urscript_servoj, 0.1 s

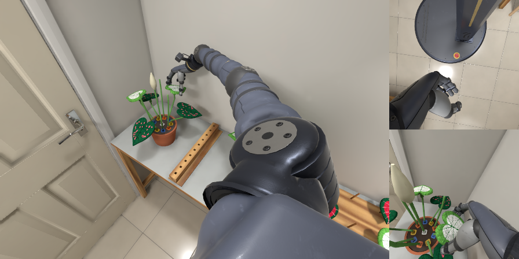R joints 55 59 -48 30 106 -55 -23, 587 -626 1093, 6 38 -92, 96 -28 -5, 80, tips 15 -3 125, 24 93 126, 6 93 125, -10 42 58, -22 41 52. L joints -7 8 -95 10 38 -13 14, -96 308 594, -61 52 -59, -40 44 80, 21, tips 15 -29 124, 21 -64 125, 4 -65 125, -12 -65 122, -28 -67 109. Torso joints 927. Base. Head -56 49. Camera 94 -65 1636, 37 -55 -75, -83 -56 0
servoj([0.9551, 1.0253, -0.8384, 0.5280, 1.8460, -0.9635, -0.4010]) # right
rq_move(41) # right
set_thumb([0.015, -0.003, 0.125]) # right
set_index([0.024, 0.093, 0.126]) # right
set_middle([0.006, 0.093, 0.125]) # right
set_ring([-0.010, 0.042, 0.058]) # right
set_little([-0.022, 0.041, 0.052]) # right
servoj([-0.1159, 0.1471, -1.6531, 0.1795, 0.6660, -0.2210, 0.2393]) # left
rq_move(200) # left
set_thumb([0.015, -0.029, 0.124]) # left
set_index([0.021, -0.064, 0.125]) # left
set_middle([0.004, -0.065, 0.125]) # left
set_ring([-0.012, -0.065, 0.122]) # left
set_little([-0.028, -0.067, 0.109]) # left
set_torso([0.927])
set_base([0.000, 0.000, 0.0000])
set_head([-0.9775, 0.8489])

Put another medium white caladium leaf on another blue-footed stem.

servoj([0.9543, 1.0123, -0.8333, 0.5046, 1.8479, -0.9618, -0.4194]) # right
rq_move(80) # right
set_thumb([0.016, 0.003, 0.126]) # right
set_index([0.023, 0.090, 0.126]) # right
set_middle([0.006, 0.090, 0.125]) # right
set_ring([-0.011, 0.042, 0.057]) # right
set_little([-0.021, 0.041, 0.052]) # right
servoj([-0.1159, 0.1470, -1.6529, 0.1790, 0.6667, -0.2207, 0.2384]) # left
rq_move(199) # left
set_thumb([0.015, -0.029, 0.125]) # left
set_middle([0.004, -0.065, 0.126]) # left
set_base([0.000, 0.000, -0.0005])
